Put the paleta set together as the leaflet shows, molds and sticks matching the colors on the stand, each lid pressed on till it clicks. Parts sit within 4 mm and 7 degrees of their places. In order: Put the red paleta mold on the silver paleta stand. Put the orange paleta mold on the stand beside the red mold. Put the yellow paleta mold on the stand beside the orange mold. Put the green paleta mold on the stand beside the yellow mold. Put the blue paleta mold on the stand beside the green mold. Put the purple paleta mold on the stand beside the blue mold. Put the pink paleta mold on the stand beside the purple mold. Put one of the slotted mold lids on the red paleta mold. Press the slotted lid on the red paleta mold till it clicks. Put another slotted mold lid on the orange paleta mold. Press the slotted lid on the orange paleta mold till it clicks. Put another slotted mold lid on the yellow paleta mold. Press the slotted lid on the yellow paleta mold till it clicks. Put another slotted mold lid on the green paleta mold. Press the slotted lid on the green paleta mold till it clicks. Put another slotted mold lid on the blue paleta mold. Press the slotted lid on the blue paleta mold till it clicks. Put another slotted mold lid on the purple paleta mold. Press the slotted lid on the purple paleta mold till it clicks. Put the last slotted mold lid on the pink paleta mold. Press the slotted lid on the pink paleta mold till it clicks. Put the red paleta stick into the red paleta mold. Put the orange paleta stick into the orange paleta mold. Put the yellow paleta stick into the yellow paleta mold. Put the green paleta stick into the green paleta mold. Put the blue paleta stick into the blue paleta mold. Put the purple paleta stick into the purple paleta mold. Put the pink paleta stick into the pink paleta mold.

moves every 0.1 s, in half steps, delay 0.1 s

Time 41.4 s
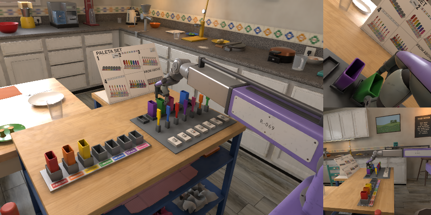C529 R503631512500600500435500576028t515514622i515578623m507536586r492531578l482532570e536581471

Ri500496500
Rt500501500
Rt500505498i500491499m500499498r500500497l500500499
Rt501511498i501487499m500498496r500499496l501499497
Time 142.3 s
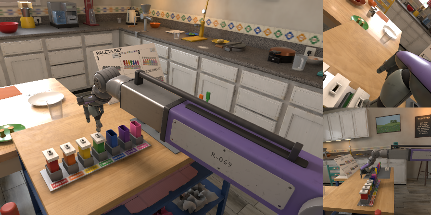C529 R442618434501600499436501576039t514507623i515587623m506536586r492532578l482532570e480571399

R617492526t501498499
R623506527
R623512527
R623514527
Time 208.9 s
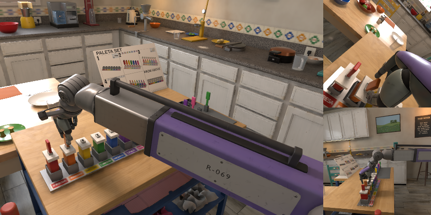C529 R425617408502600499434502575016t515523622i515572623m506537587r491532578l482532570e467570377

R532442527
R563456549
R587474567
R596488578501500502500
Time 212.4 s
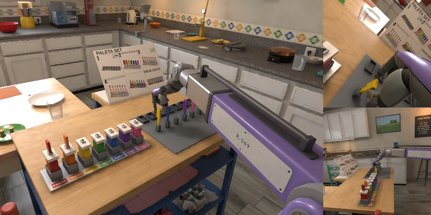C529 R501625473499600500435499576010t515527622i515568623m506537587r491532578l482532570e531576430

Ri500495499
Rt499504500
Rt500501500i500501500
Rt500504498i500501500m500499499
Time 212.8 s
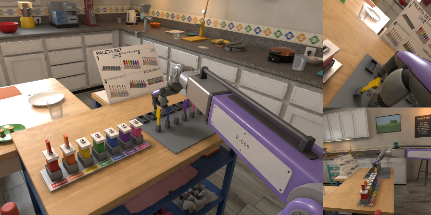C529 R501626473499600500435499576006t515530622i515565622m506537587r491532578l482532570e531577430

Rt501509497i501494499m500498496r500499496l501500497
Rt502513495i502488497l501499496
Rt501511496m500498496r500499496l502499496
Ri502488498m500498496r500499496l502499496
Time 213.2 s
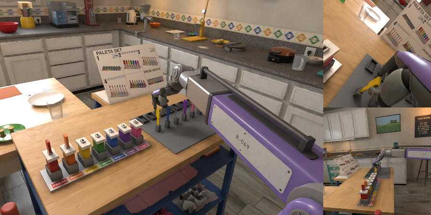C529 R501625473500600500435499576002t515532621i516565622m506535584r492531575l483531567e531577430

Rm500498496r500499496l501500496
R502486499i501488497m500499496r500499496l501499496
R502466499t501513497i501487497m501499496r500499496l501499496
R502448499t502514496m501499496r500499496l501500496
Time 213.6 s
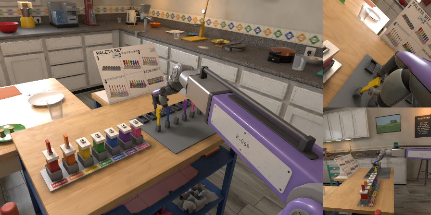C529 R501623473499600501435499576002t515532621i516564622m506533579r492529571l484530561e531575430

R502440499m500499496r500499496
R498434497i502487497m500499496r500499496
R491430489i502486497m500499496r500500496l500501499
R474426474
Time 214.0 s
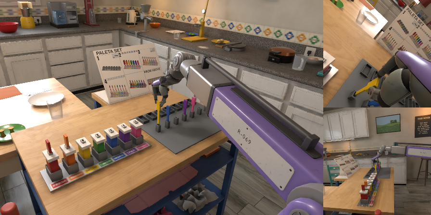C529 R500611472500600501435499576001t516533621i515564623m507532574r492528567l484531558e531565430

R451430453501500502500m500500497r500500497l500500499
R430440436501502502500
R416454426
R411464422501502502500
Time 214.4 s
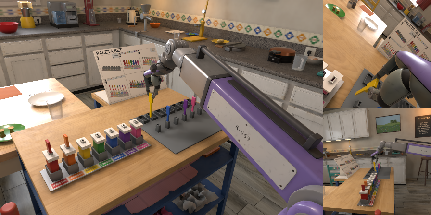C529 R488599461499600501436498577001t516532622i516563622m507532571r492528565l483531556e521555420

R410476420
R410480420501500502500
R410484420501500502500
R410484420501502502500
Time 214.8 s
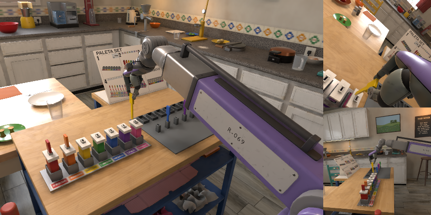C529 R472596448499600502436497577001t516532622i516563622m507532571r492528565l483531556e510553410

R409484419501502502500
R410486420
R408490421501500502500
R408496421502500503500
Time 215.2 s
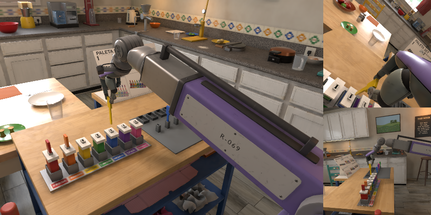C529 R455593433498600503437496578001t516532622i516563622m507532571r492528565l483531556e495551397

R410504420
R424518430501502502500
R446532450501502502500
R471532474
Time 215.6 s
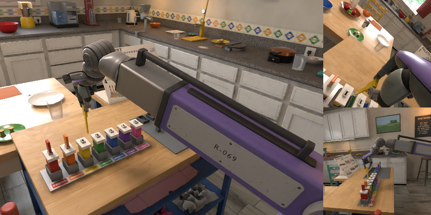C529 R438595419498600505438495578001t516532622i516563622m507532571r492528565l483531556e481552384

R490518488
hold
hold
hold
hold
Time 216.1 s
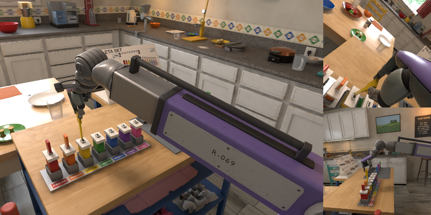C529 R435599416497600505438494578001t516532622i516563622m507532571r492528565l483531556e477556381

hold
R504498502
R507498503
hold
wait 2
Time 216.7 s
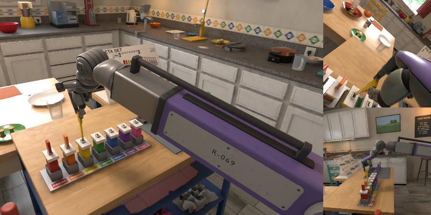C529 R436599417497600505438494578001t516532622i516563622m507532571r492528565l483531556e478556381

R502492499499496498500
R502488499496494498500
R502484499494492499500
R504486499494494499500
R504490499
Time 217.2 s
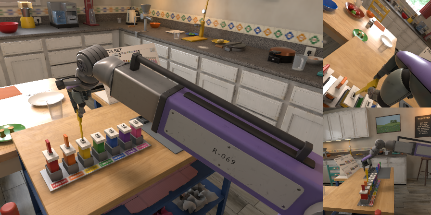C529 R436597416498600503436496577001t516532622i516563622m507532571r492528565l483531556e478554382

hold
hold
hold
R503502501
R503506501503500501500
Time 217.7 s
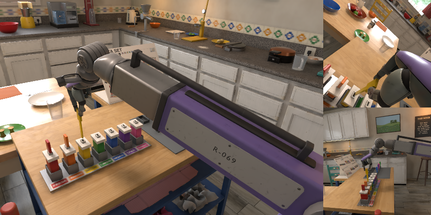C529 R436596416498600502435498576001t516532622i516563622m507532571r492528565l483531556e478553383

R503512501
R504518499
R504530499
R503544501
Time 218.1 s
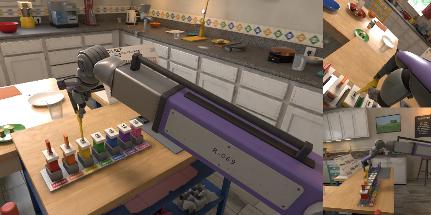C529 R436599416498600503435497576001t516532622i516563622m507532571r492528565l483531556e478555382

R503556501
R503560501
R503560501
R503550501
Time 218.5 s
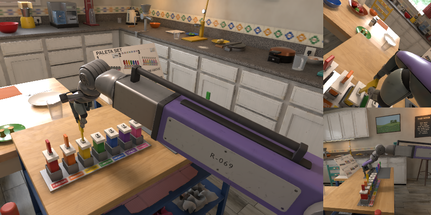C529 R436609416498600503435497576001t516532622i516563622m507532571r492528565l483531556e478564382

R504530499
hold
hold
R502498499
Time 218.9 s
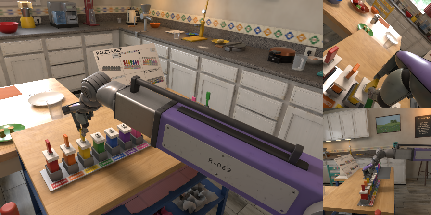C529 R436616416498600503435497576001t516532622i516563622m507532571r492528565l483531556e479569382

hold
hold
Rt500510497i501490498
R503496501t500504499i500497499
Rt500499500i500501500r500500501
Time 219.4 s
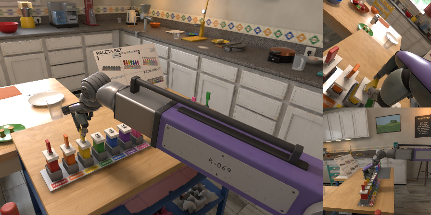C529 R436616416498600503435497576001t515531622i516563622m507532571r492528565l483531556e479569382

Rr500500501
Ri500501500r500500499
Rt500500499i500501500r500500499
Rt500497499i499503500
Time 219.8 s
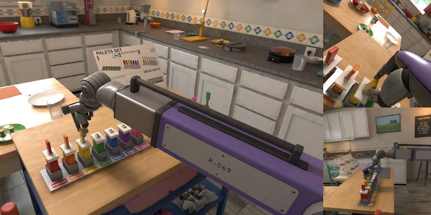C529 R436616416498600503435497576004t515530622i515565623m507532571r492528565l483531556e479569382

Rt500494500i499506500m500501503r500500503l500500502
Ri500505500m500501506r499501506l499500508
Rt500497500m500500509l499500507
Ri500501500m499502510r499502508l499501509
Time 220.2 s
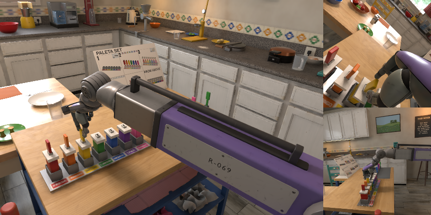C529 R436616416498600503435497576012t515524622i515570623m507533577r492529571l482530562e479569382

hold
Rm499503505r500502504l500501506
Rt500500501m500501503r500501502l500501502
Rm500501503l500501502
Rm500501502r500500501l500501502
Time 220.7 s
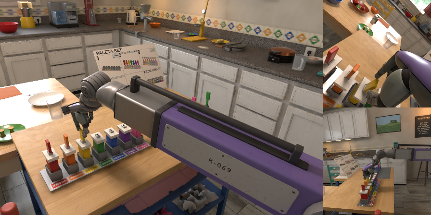C529 R436616416498600503435497576014t515524622i515571623m506535586r491531578l482532569e479569382

hold
hold
R506472501t500498500i500502500
R514450507
R541446530
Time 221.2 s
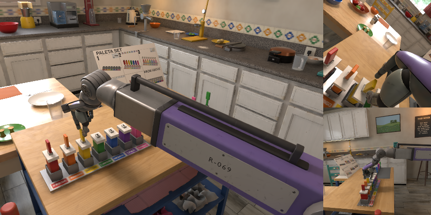C529 R436613416498600503435497576015t515523622i515572623m506536587r491531578l482532570e479568382

R570462557
R590480575
R595490579499500498500
R594496577
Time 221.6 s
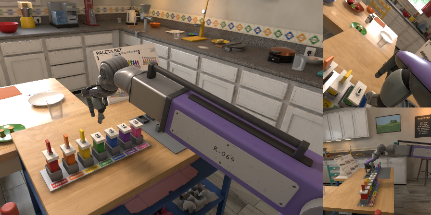C529 R451607429498600502435497576017t515522622i515573623m506536587r491531578l482532570e492562393

R595498576
R595500576
R596502578
R595502576
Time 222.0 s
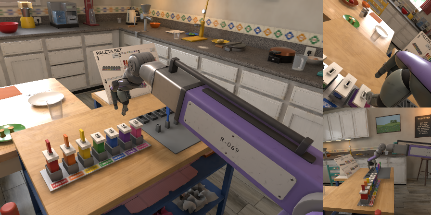C529 R467607442499600502434498576017t515522622i515573623m506536587r491531578l482532570e503562402

R595502576500502500500
R594502577
R594502577
R595502576499500498500
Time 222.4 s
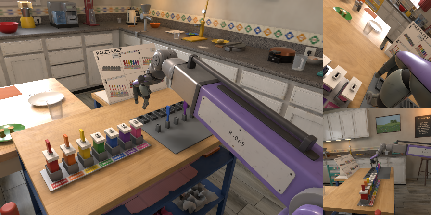C529 R485608457498600502435498576017t515522622i515573623m506536587r491531578l482532570e517562414

R595502576
R595502579
R595502579
R596502578
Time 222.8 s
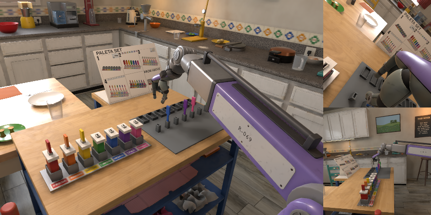C529 R502608472499600501435499576017t515522622i515573623m506536587r491531578l482532570e531562428

R595502576
R595502576
R595502576
R595502576499502498500
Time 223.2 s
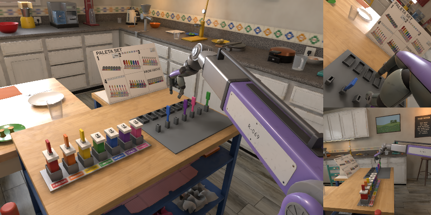C529 R523609489499600501435499576017t515522622i515573623m506536587r491531578l482532570e550563446

R592502576
R592502576
R594502577
R595502576
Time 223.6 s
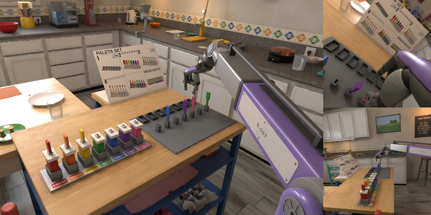C529 R538610502499600500435500576017t515522622i515573623m506536587r491531578l482532570e560563457

R594506575
R591510574
R589516574
R573522560
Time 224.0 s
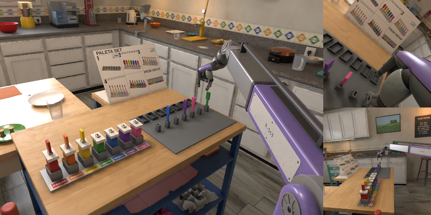C529 R558612519499600500435500576017t515522622i515573623m506536587r491531578l482532570e579565475

R552524540
R526516519
hold
R502500499
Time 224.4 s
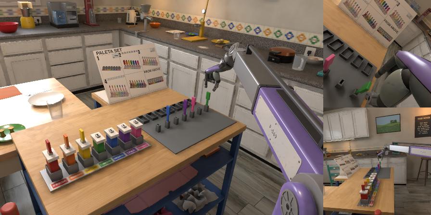C529 R565616525499600500435500576017t515522622i515573623m506536587r491531578l482532570e585568481

hold
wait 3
R497498495
hold
hold
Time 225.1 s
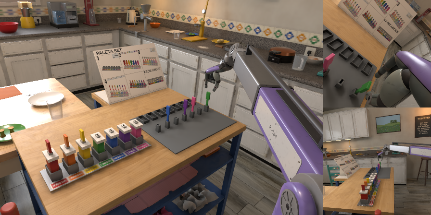C529 R565616524500600500435500576017t515522622i515573623m506536587r491531578l482532570e585568480

hold
R498516504499500498500
R495536508499502498500t500503500i500497500
R496548505t500506500i500494500
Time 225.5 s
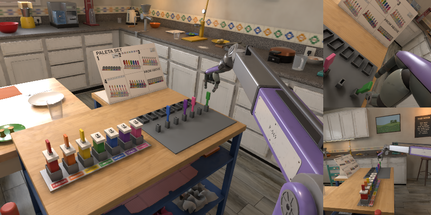C529 R565618525500600500435500576017t515522622i515573623m506536587r491531578l482532570e585569481

R498544501t500506500i500494500
R501528497t500506499i501494499
Rt500505499i501495499
R501498497t499504500
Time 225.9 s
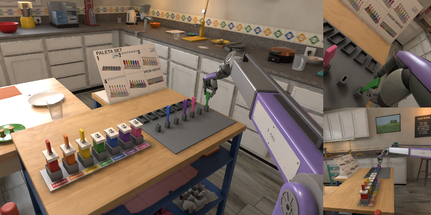C529 R564626525500600500436501577006t515530622i516565622m506536587r491531578l482532570e584576481

Rt500501499i500502500
Rt501507498i500496500m500499498r500499497l501500499
Rt502512496i501489498m500498496r500499496l501499496
Rt502512496i502486497m500498496r500499496l502499496
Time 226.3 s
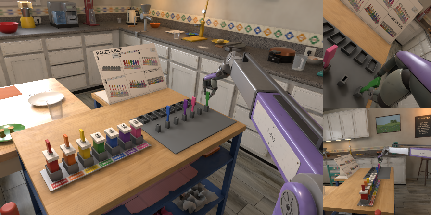C529 R564625525500600500436501577003t515532621i515565623m506535585r491531577l482532568e584576481

Rt501513496i502485497m500498496r500499496l502499496
Ri502487497m500498496r500499496l502500496
Rm501499496r500499496l501499496
Rt502515495m501499496r500499496l501499496
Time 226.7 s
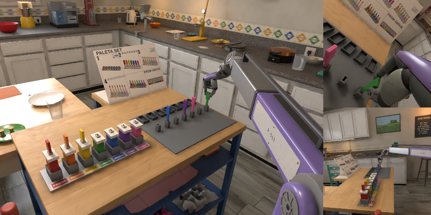C529 R564625525500600500436500577002t515531622i516563622m506533580r492529572l484531563e584576481

R499486498m500499496r500499496l500499496
R499466498m500499496r500499496
R501448497m500499496r500499496
R501440497m500499496r500500496l500501499
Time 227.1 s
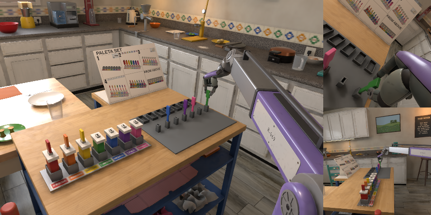C529 R564620525500600500436500577001t515531622i516563622m507532575r492528568l483530559e584572481

R492440495
R476440489m500500497r500500497l500501499
R448450479
R417460468m500501498r500500497
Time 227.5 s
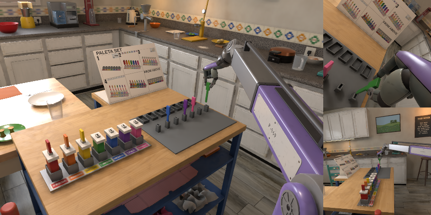C529 R562611524500600500436500577001t515531622i516563622m507531572r492528566l483531557e582564481

R396472461
R389478458
R388480456
R388484456501502502500
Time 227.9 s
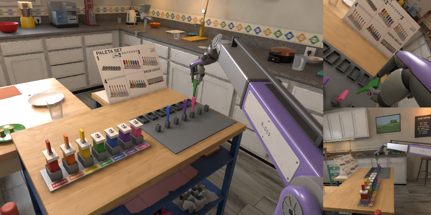C529 R542606517501600500436501577001t515531622i516563622m507532570r492528565l483531557e567559474

R389488455
R390488452
R392488449
R392486444
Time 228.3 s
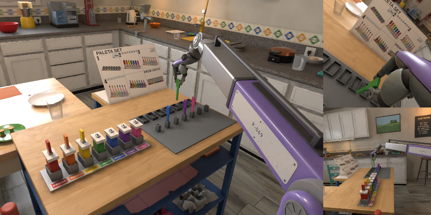C529 R518603507500600500437500578001t515531622i516563622m507532570r492528565l483531557e544557464

R396488439
R397486434
R402488430498502501500
R406486425
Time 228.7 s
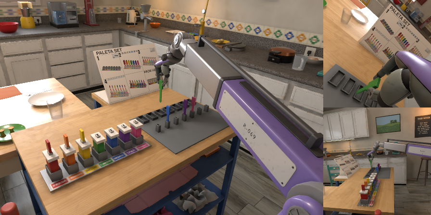C529 R500601497500600500437500578001t515531622i516563622m507532570r492528565l483531557e531556456

R410488420
R412488417
R415488414501500502500
R419486409
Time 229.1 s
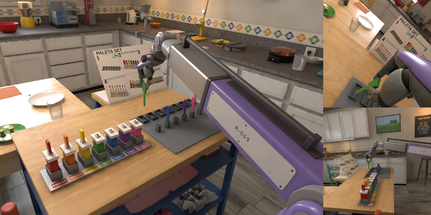C529 R480599480500600500438500578001t515531622i516563622m507532570r492528565l483531556e512554439

R424486406
R429486403
R433488401
R436488398498500501500
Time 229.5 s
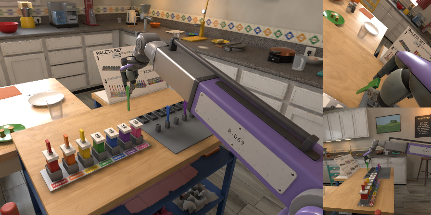C529 R466597462499600501438499578001t515531622i516563622m507532570r492528565l483531556e501553422

R438490395
R441490395
R441494395498502501500
R440498398
